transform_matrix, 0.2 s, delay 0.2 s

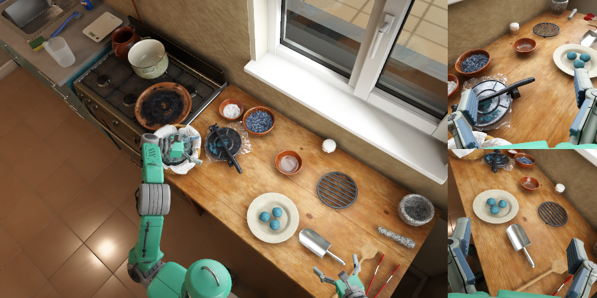R 411 -287 314, 54 66 -52, 78 -63 1, 116. L 527 381 255, 58 -69 -43, -71 -69 13, 116. Base. Camera 106 -220 1556, 32 35 -88, 58 -81 -11
right matrix: 0.318 0.778 0.542 0.411 0.407 -0.628 0.663 -0.287 0.857 0.010 -0.516 0.314; gripper: 0.116
left matrix: 0.390 -0.713 0.583 0.527 -0.231 -0.688 -0.687 0.381 0.891 0.134 -0.434 0.255; gripper: 0.116
base: 0.000 0.000 0.000

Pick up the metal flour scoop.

right matrix: 0.305 0.805 0.509 0.423 0.433 -0.593 0.678 -0.288 0.848 0.014 -0.529 0.303; gripper: 0.100
left matrix: 0.390 -0.713 0.583 0.528 -0.231 -0.688 -0.687 0.381 0.891 0.134 -0.434 0.255
